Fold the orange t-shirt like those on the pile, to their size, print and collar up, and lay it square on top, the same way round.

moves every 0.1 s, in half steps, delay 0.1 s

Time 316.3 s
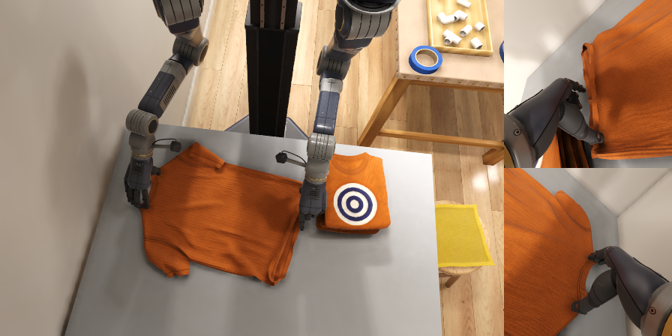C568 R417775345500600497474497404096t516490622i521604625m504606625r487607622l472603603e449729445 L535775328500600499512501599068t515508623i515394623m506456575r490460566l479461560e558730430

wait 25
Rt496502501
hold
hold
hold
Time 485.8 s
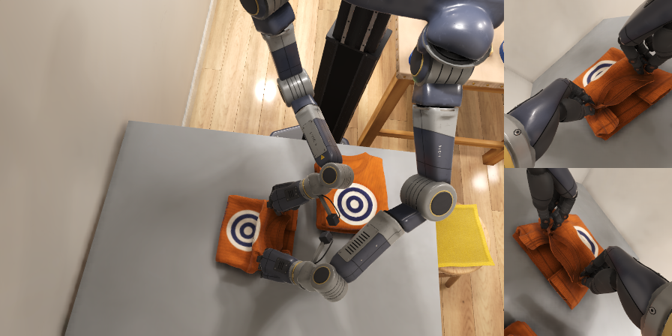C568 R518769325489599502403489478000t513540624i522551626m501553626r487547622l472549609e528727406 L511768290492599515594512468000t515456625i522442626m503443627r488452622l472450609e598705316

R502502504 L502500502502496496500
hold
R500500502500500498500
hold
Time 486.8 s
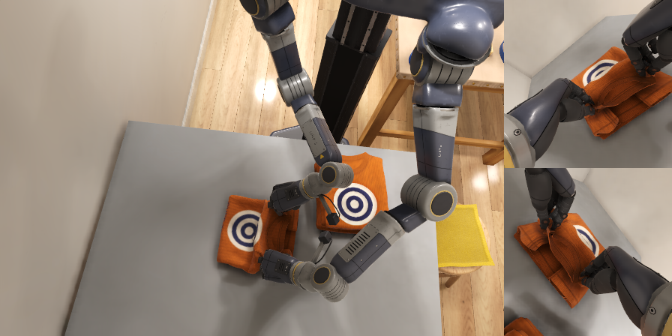C568 R519769326490599502403491478000t513540624i522551626m502554626r487549622l472551610e528727406 L512768289494599516595511470000t515456625i521441626m503442627r487450622l471448610e599705316

R506500502t502478500i499521500m501518499r500524501l500519500 L504500502t500526500i500485500m501486499r500476501l501482500
R506500502t501474501i499522498m501519500r501514499l501511499 L506500502t499528499i500483500m501485500r501485499l501488499
R506498502t500487501i500511499m501510500r501506499l502508499 L506498502t499514500i500492500m500493500l501492499
R506498504t500497500i500503499m500503500l501505499 L504498502t500503500i500498500r500499499l501495499
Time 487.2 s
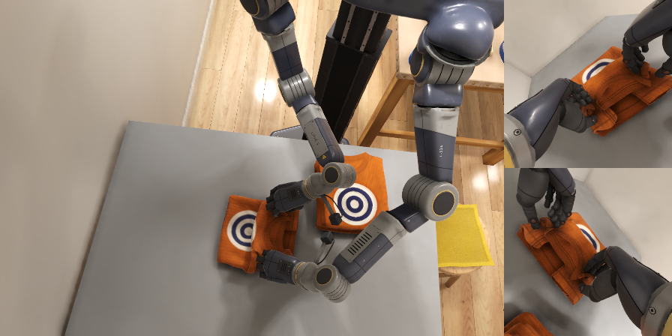C568 R520769326490599502403491478039t515520624i521574625m504574625r487573622l472572610e529727406 L514769289494599516595511470040t515481624i521426625m504426625r488426622l471428610e600706316

R506498504i500499500m500499500r500501500 L504498502i500501500
R504500502i500499500 L504498502
R504500502 L506498502t500499500l500499500
R506498502 L506500502
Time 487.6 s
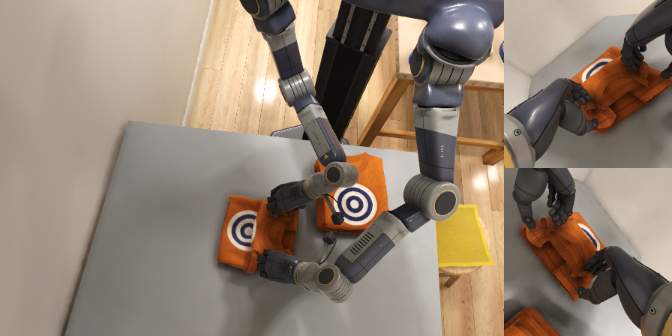C568 R521769326490599502403491478040t515519624i521574625m504575625r488574622l472576609e529727406 L514768289494599515595511470041t515481625i521426625m504425625r487425622l472424609e601706316

R506498502 L504500500
R506500502 L504498500
hold
Rt500501500r500498500l500498500
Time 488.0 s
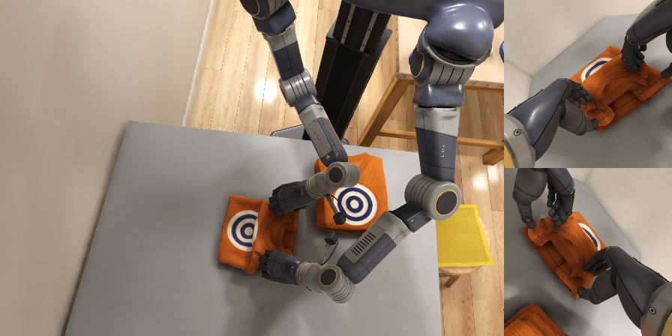C568 R523769326490599502403491478040t515519624i521574625m504575625r488574622l472576609e529726406 L516768289494599516595511470040t515481624i521426625m504425625r487425622l472423609e601706317

Rt500507500i500497500m500499500r500495500l500496500
Rt500512498i500495499m500497499l500496500
Rt500513497i500494499m500496499l500497500
Rt499494501i500502501m500501501r500504500l500504500
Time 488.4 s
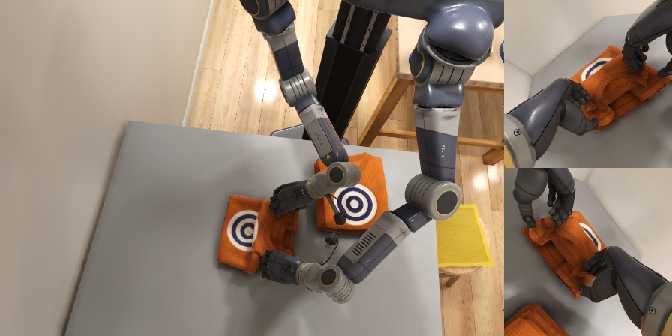C568 R523769326490599502403491478026t516530622i521570624m504572624r488570622l472572609e529726406 L516768289494599516595511470040t515481624i521426625m504425625r487425622l472423609e601706317

Rm500502501
L500500504
R498502502t500496500 L500502504
R498504502 L498506504
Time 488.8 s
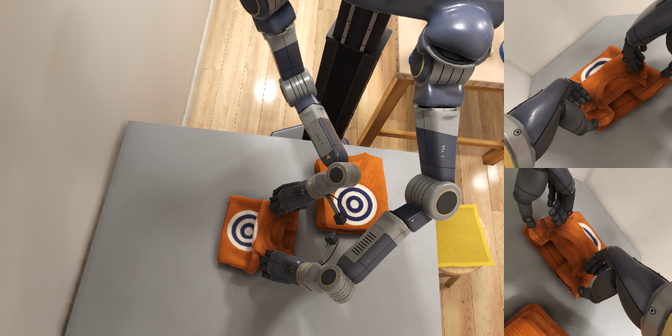C568 R523770326490599502403491478039t514520625i521573626m504574625r488574622l472577609e529726406 L516769289494599516595511470040t515481624i521426625m504425625r487425622l472423609e601706317

R500506504 L498508506
R500506504 L498508506
R500508502 L498508506
R498508502 L496508506
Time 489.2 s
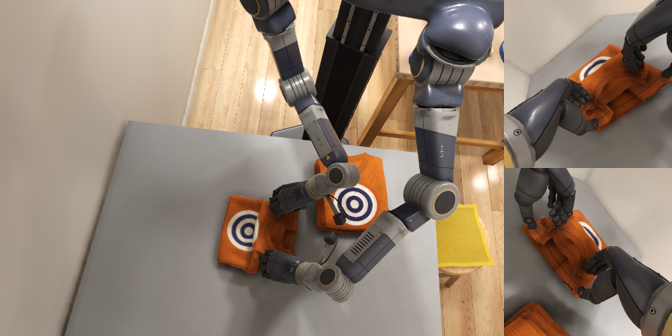C568 R523771326490599502403491478039t515519624i521573626m504574625r488574622l472577609e529726406 L515771289494599516595511470040t515481624i521426625m504425625r487425622l472423609e600707317

R498504502 L498506504
R498504502i501501499
L500504502
R500504504 Li500500501m500501500
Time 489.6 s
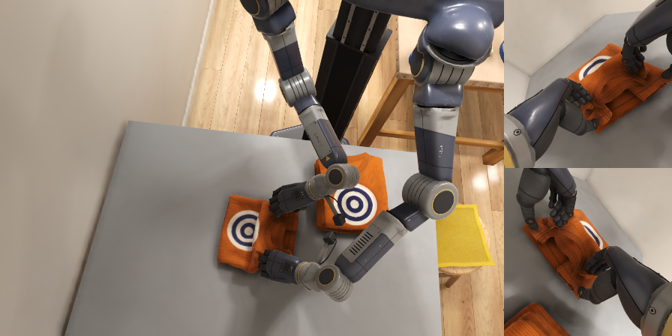C568 R523772326490599502403491478039t515519624i521573625m504574625r488574622l472577609e529726406 L515772289494599516595511470040t515481624i521426625m504425625r487425622l472423609e600707317

R500504504i500502500 L498504504
R498504502 L500504504
R498506502500500500500 L500506504
Ri500501501m500501501
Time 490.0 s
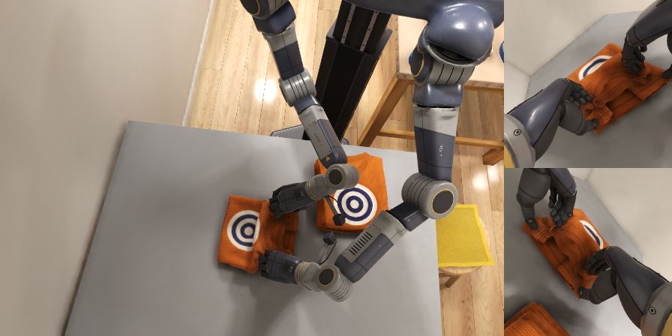C568 R523773326490599502403490478039t515519624i521574625m504574625r488574622l472577609e529726406 L515772289493599516595511470039t515481624i521427626m504426625r487426622l472423609e600707318

R498504502
R498506502 L500506504m501499500
Li501498500
L500508504
hold
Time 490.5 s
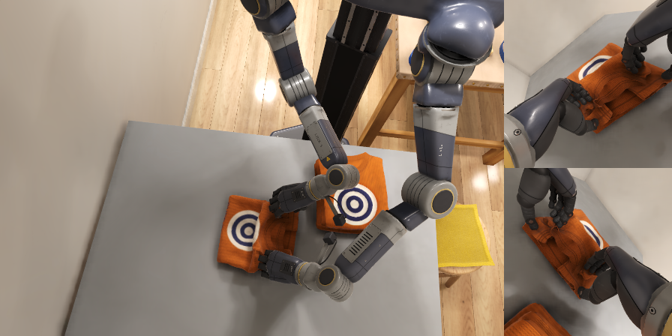C568 R523773326489599501403490478039t515519624i521574625m504574625r488574622l472577609e529726406 L515772289493599516595511470039t515481624i521426625m505426625r487426622l472423609e599707318

Li500498500
Ri499502500 Lm499500501
hold
hold
Ri500502501 Lm500499500
R498506504
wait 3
Li500498501
hold
Rt500502500i500498500m500498500r500497500l500497500 Lt500497500i500500501m500502500r500503500l500503500
R496508502t500505500i500494500m500495500r500495500l500495500 L498506506t500495500i500505500m500505500r500505500l500505500
R494508502r500495500l500495500 L496506506t500495500i500505500r500505500l500505500
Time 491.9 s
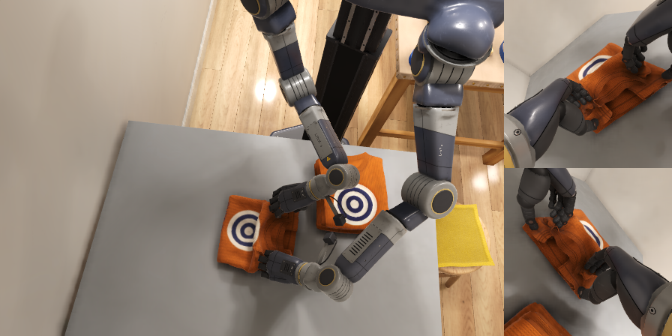C568 R523773326489599501403490478038t515520624i521573626m504573625r488573622l472575609e529726406 L515772290493598516595512470037t515479624i521427626m504427625r487427622l472425609e599707318

R494506502t500504500i500494500m500495500r500495500l500495500 L494508506t500495500i500506500m500505500r500505500l500505500
R494508502t500503500i500494499m500495500r500495500l500495500 L496508506t500495500i500505500m500505500r500505500l500505500
R494508502t500503500i500494499m500496500r500495500l501495500 L496506506t500495500i500505500m500504500r500505500l500505500
Rt500504500i500495500m500496500r500495500l501494500 Lt500495500i500505500m500504500r500505500l501505500
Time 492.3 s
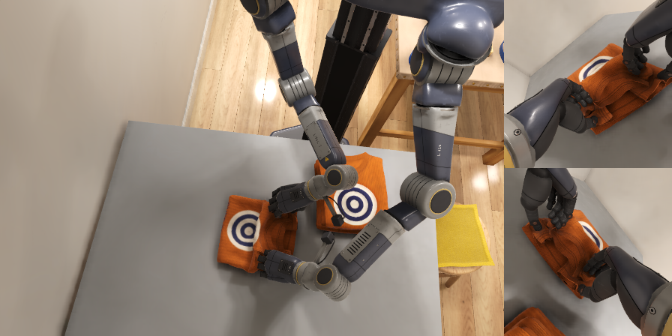C568 R521773326489599501403489479026t515525624i521566625m504567625r488566622l472568609e529727406 L514772290493598516595512470025t515473625i521433625m504434625r487434622l472432609e598707318

R496508504t500504500m500496500r500495500l500495500 L498508504t500495500i500505500m500504500r500505500l501505500
R496508502t500504500i500496500r500495500l500495500 L496508504t500495500i500505500m500504500r500505500l500505500
R496508502t500504500i500495500m500496501r500495500l500495500 L496510506t500495500i500505500m500504500r500505500l500505500
R496508502t500504500i500495500m500496501r500495500l500495500 L498510506t500494500i500505500m500504501r500505500l500505500
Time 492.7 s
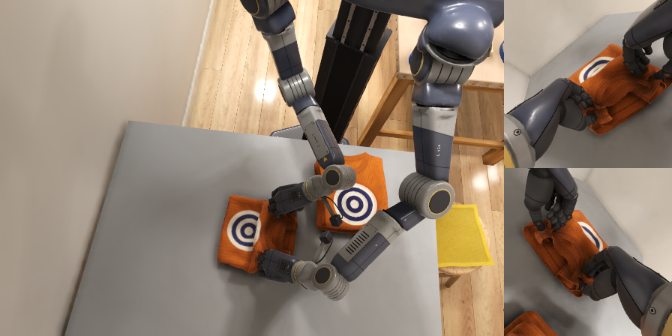C568 R520773325489599501403490478019t515529624i521562625m504563625r488560622l472562609e528727406 L512772290493599516595512470015t515469625i521438625m504438625r487440622l472438609e598707317

R494508502t500505500i500495500m500496500r500495500l500495500 L498508504t500493500i500505500m500504501r500506500l500505500
R494510502t500505500i500494500m500495500r500495500l500495500 L498510504t500493499i500501500m500505500r500506500l500505500
R494510502t500506500i500494500m500495500r500494500l500495500 L498510506t500492499i500499500m500506500r500506500l500505500
R496508504t500506499i500493499m500496500r500494500l500494500 L498510506t500492499m500506500r500506500l500505500
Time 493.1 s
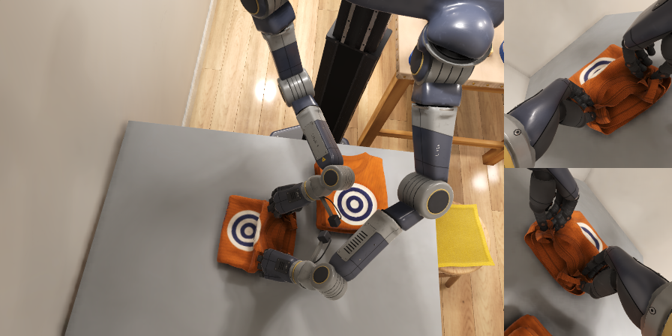C568 R519772325489599501403490478010t515532625i521557626m504558625r488554622l472555609e528727406 L511772291493599516595512470007t515464625i521442626m504443626r487447622l472444609e597707317

R498508504t500507499i500493499m500495500r500494500l500494500 Lt500492499m500506499r500506500l500506500
Rt500508499i500495499m500495500 Lt500495499m500507499
Rt499503499i500498499m500495500 Lt501483494i500506498m500506497r500499499l501500500
Rm500495500 L500508504t503466484i499515494m501510494
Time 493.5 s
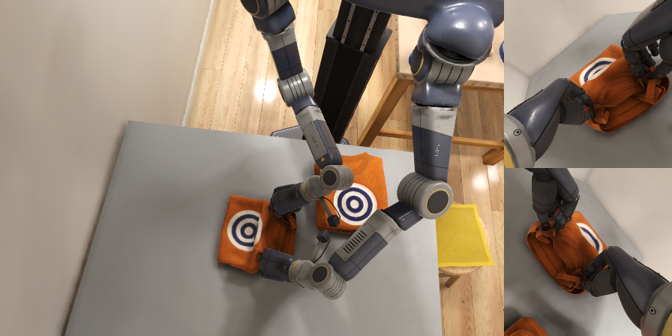C568 R519772325489599501403490478004t516534625i521553626m504554626r487548622l472549609e528727406 L511772291493599516595511470003t515462626i521442625m504446627r487453622l472450609e597707317

Rm500494500 Lt506454471i499523489m501514491r500498500
Rt500509498i500496499m500499499 Lt506455471
R500508504t502527490i499487495m501495496 L502510504
Rt505541480i498479490m501491494 Lm504513493
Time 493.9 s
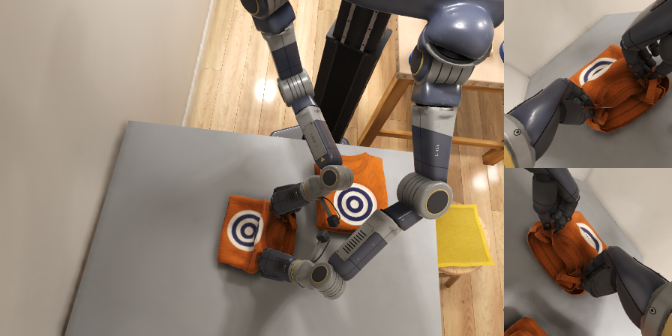C568 R519772325489599501403490478002t515535625i521553626m504551625r487547622l472549609e528727406 L511772291493599516595511470000t515459625i520443625m501447625r487451622l473448610e597707317

Rt506545473i498475487m501488493 L500508502
hold
Ri497474486m503487493
R498506504t507544473
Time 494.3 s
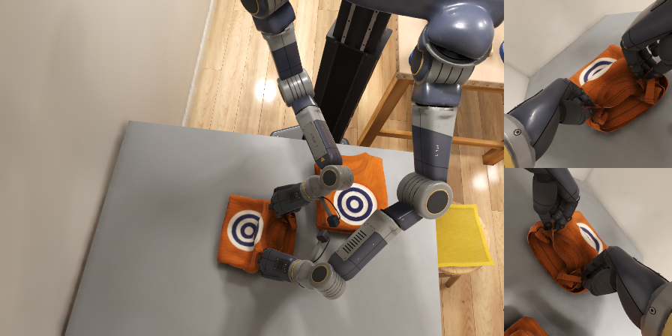C568 R519772325490599501403490478000t515538624i521553626m501552625r487547622l472549609e528727406 L511772291493599516595511470000t515458624i520443625m501447625r487451622l473448610e597707317

hold
hold
L500506502
R498502502 L500504502
R498496502 L500498502
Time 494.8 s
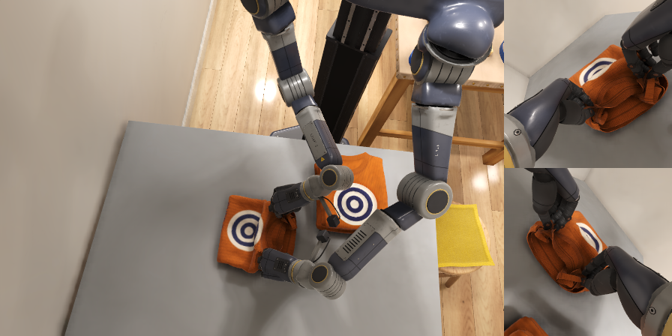C568 R519772325490599501403490478000t516538624i522553626m504553625r487547622l472549609e528727406 L511772291493599516595511470000t515458624i520443625m501447625r487451622l473448610e597707317

R496490504 L498492504498500496500
R496482504 L496484504
R496476504500500498500 L496476504
R496472504 L496472504
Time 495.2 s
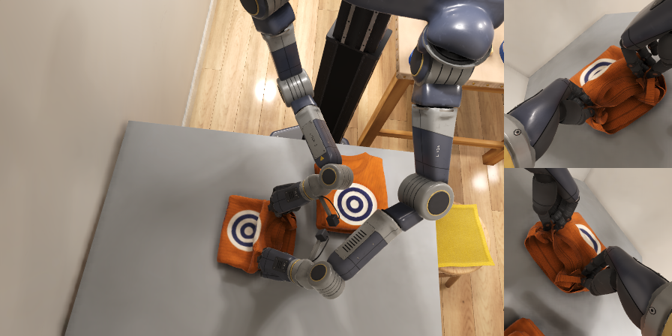C568 R518769325490599502403491478000t516538624i522553626m504553625r487547622l472549609e528727406 L511770291495599515595509470000t515458624i520442625m501447625r487451622l473448610e598706317

R494474504498500498500 L496472504
R494474502 L494472502500500498500
R494474504 L494474502
R494474504 L494474504
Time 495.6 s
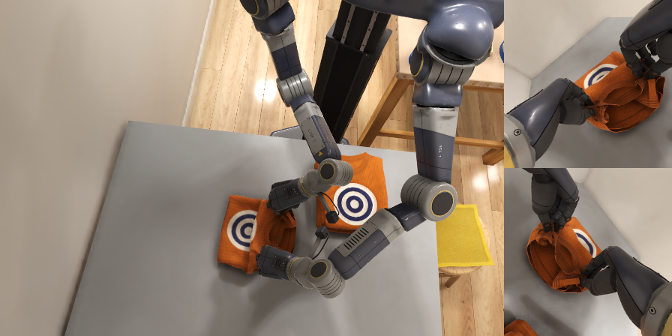C568 R517763325491600501403492478000t516538624i522553626m504553625r487547622l472549609e527727406 L510764291496599515595509470000t516458624i520442625m501448625r487451622l473448610e598705315

R494476504500500498500 L494474504498500498500
R492474504 L492474504
R492474504 L492474506500500498500
R492476504 L492474504e497484488
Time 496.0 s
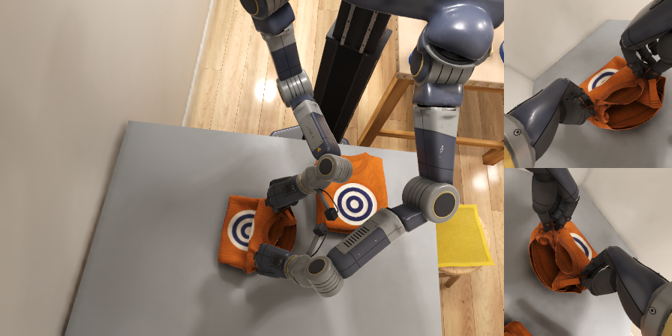C568 R516758326492600501403493478000t516538624i522553626m504553625r487547622l472549609e527727406 L508758291497599515595508470000t516458624i520442625m501448625r487451622l473448610e598703314

R492476504498500498500 L490474504
R490474504 L490474504500500498500
R490476504500500498500 L490476506
R490476504 L490476506498500498500
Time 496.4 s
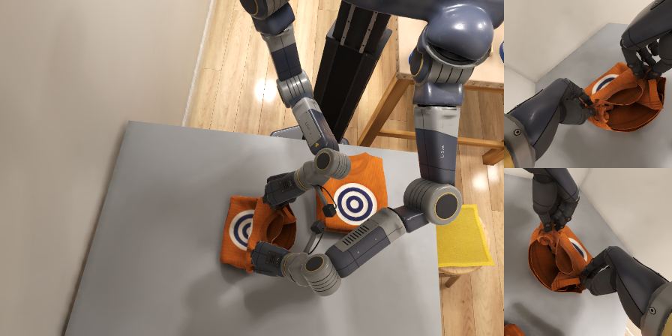C568 R514752326493600501403494478000t516538624i522553626m504553625r487547622l472549609e527727405 L506753292498599515595506470000t516458624i520442625m501448625r487451622l473448610e597700312

R488476505 L490476506
R490480504 L490478504
R492484504498500498500 L492482504
R496488504 L494488504
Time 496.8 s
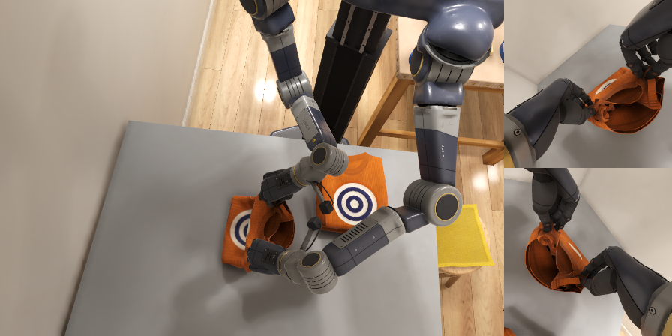C568 R512748326494600501403494478000t516538624i522553626m504553625r487547622l472549609e527727404 L504748292499599514595506470000t516458624i520442625m501448625r487451622l473448610e596698310

R496494504 L496494504500500498500
R498496502 L498496502
hold
hold
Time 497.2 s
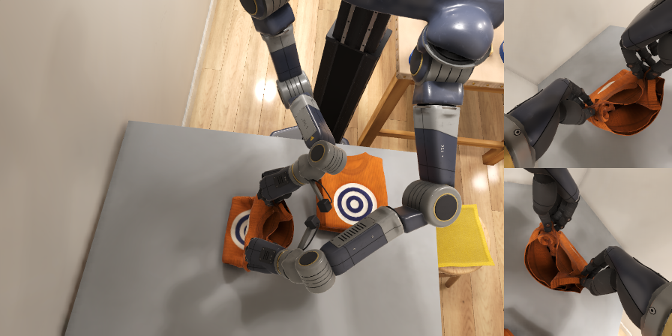C568 R511747326495600500403495478000t516538624i522553626m504553625r487547622l472549609e527727404 L503747292500599514595505470000t516458624i520442625m501448625r487451622l473448610e595697310

hold
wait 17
R498496504 L498496504
R496494504 L496492504
R494492504 L496490502
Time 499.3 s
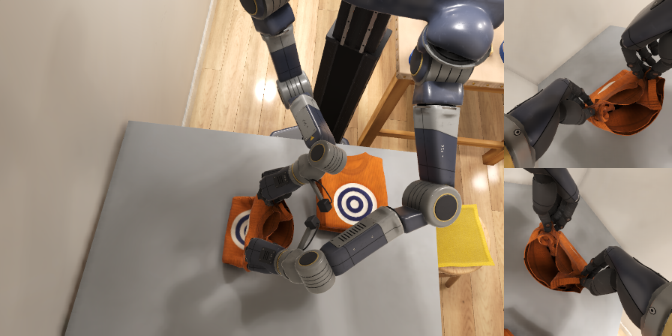C568 R511746327495600500403495478000t516538624i522553626m504553625r487547622l472549609e527727404 L503746292500599514595505470000t516458624i520442625m501448625r487451622l473448610e595697310

R494488504 L494488502
R492484504500500498500 L492486504
R490482506 L490482504
R490482506 L488480503498500498500
